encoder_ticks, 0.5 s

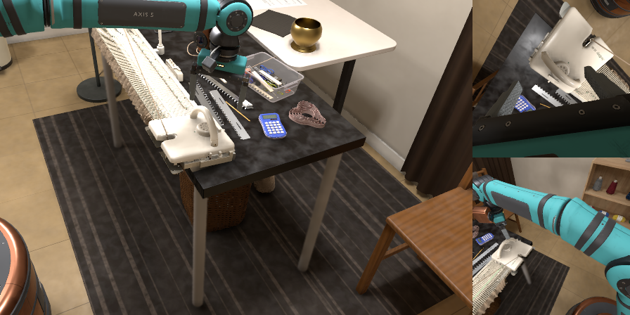R joints -37 22 75 -1 89 -61, 701 473 924, -8 -7 -99, -99 -14 8, 110. Camera 974 -408 1537, -17 74 -65, 95 29 7
1631,2299,2901,2041,3055,1350,110

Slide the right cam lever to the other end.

1657,2298,2939,2037,2982,1169,29
